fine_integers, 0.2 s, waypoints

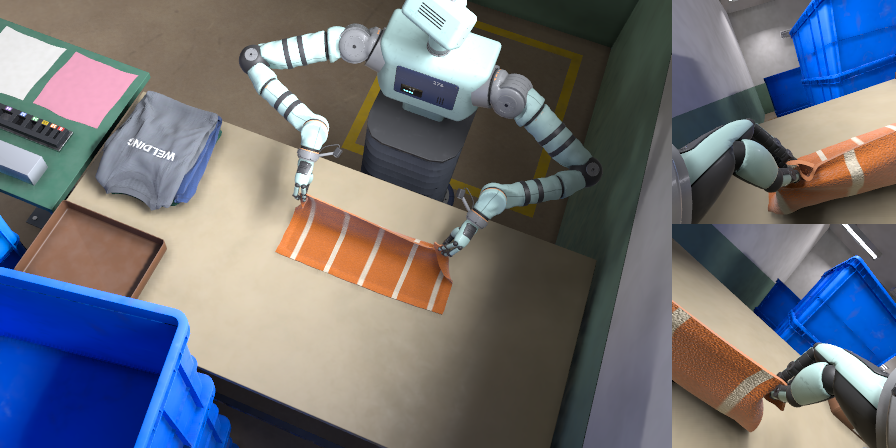R 480 -223 926, 30 9 -95, 95 -2 30, 0, tips 12 34 105, 19 42 105, 2 40 104. L 475 212 926, 30 -48 -82, -95 -16 -25, 1, tips 11 -27 105, 18 -40 105, 3 -42 106. Base. Camera 1419 178 2671, -45 -14 -88, -38 92 5
48010,-22318,92584,21034,20825,4217,0,1223,3450,10474,1862,4188,10547,199,3956,10413,47528,21221,92591,21070,-19263,8531,141,1053,-2684,10454,1769,-3981,10471,328,-4190,10648,0,0,0

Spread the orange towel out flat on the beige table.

45780,-22151,90584,21251,21009,3836,0,1672,6553,8785,1502,2054,9429,460,3184,9935,45298,21388,90591,20821,-19342,8160,18,1666,-5758,9028,1504,-2041,9361,437,-3112,9916,4,67,0
